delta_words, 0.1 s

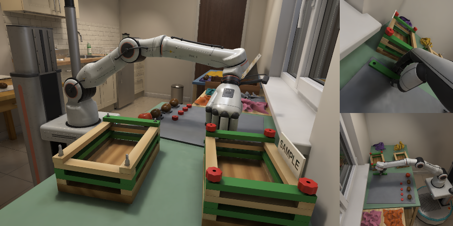R 208 317 649, 0 100 0, -37 1 -93, 21, tips 21 44 177, 33 87 178, 9 87 178, -14 57 93, -30 55 84. Base. Camera 347, 1 32 95, 100 -4 0

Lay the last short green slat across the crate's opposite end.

R down 1 tipaway 0 close 16t504538486i497483494m499483492r500500496l501501496 B500500500
